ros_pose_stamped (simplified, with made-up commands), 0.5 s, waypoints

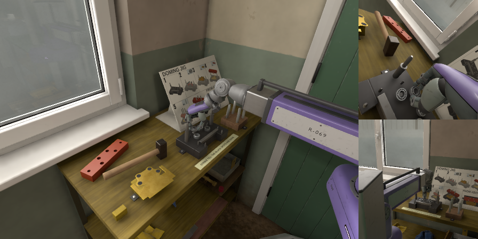R 640 -230 832, -2 0 -100, 100 0 -2, 20, tips 15 28 122, 23 64 123, 6 64 123, -8 28 65, -17 31 56. Base. Camera 478 520 1367, 25 -80 -55, -95 -31 3
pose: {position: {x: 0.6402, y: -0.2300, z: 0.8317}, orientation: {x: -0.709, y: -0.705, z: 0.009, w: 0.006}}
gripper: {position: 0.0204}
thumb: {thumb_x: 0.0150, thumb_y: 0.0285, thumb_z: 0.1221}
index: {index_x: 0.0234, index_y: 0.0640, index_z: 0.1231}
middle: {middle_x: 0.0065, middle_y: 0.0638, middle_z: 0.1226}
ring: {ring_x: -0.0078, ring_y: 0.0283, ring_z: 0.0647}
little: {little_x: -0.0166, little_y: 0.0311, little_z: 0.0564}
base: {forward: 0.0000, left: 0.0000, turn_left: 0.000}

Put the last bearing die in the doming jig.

pose: {position: {x: 0.6404, y: -0.2300, z: 0.8167}, orientation: {x: -0.706, y: -0.709, z: 0.009, w: 0.006}}
gripper: {position: 0.0053}
thumb: {thumb_x: 0.0161, thumb_y: 0.0416, thumb_z: 0.1183}
index: {index_x: 0.0223, index_y: 0.0578, index_z: 0.1221}
middle: {middle_x: 0.0063, middle_y: 0.0582, middle_z: 0.1206}
ring: {ring_x: -0.0080, ring_y: 0.0284, ring_z: 0.0631}
little: {little_x: -0.0161, little_y: 0.0312, little_z: 0.0572}
